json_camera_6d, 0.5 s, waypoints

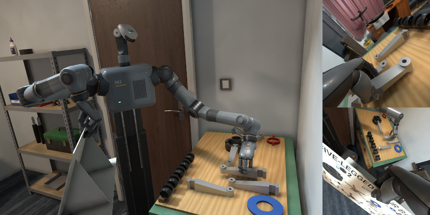R -297 98 890, -40 90 17, 90 35 26, 0, tips 17 40 123, 24 53 124, 6 53 124, -14 43 56. L 412 304 1144, 10 95 28, 47 -29 83, 30, tips 16 -25 123, 26 -71 124, 6 -71 124, -13 -40 61. Base. Camera 1545, -10 -96 -28
{"right": {"position": [-0.297, 0.098, 0.890], "rotation": [-0.168, -0.260, 0.951, 0.900, 0.353, 0.256], "gripper": 0.000, "thumb": [0.017, 0.040, 0.123], "index": [0.024, 0.053, 0.124], "middle": [0.006, 0.053, 0.124], "ring": [-0.014, 0.043, 0.056]}, "left": {"position": [0.412, 0.304, 1.144], "rotation": [-0.878, -0.050, 0.476, 0.469, -0.293, 0.833], "gripper": 0.030, "thumb": [0.016, -0.025, 0.123], "index": [0.026, -0.071, 0.124], "middle": [0.006, -0.071, 0.124], "ring": [-0.013, -0.040, 0.061]}, "base": [0.000, 0.000, 0.000]}

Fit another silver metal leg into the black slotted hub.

{"right": {"position": [-0.297, 0.096, 0.890], "rotation": [-0.168, -0.259, 0.951, 0.899, 0.355, 0.256], "gripper": 0.000, "thumb": [0.026, 0.080, 0.100], "index": [0.022, 0.026, 0.109], "middle": [0.006, 0.039, 0.117], "ring": [-0.014, 0.043, 0.056]}, "left": {"position": [0.387, 0.231, 1.218], "rotation": [-0.914, -0.028, 0.404, 0.394, -0.290, 0.872], "gripper": 0.015, "thumb": [0.019, -0.050, 0.115], "index": [0.025, -0.058, 0.121], "middle": [0.006, -0.058, 0.120], "ring": [-0.013, -0.041, 0.057]}, "base": [0.000, 0.000, 0.000]}
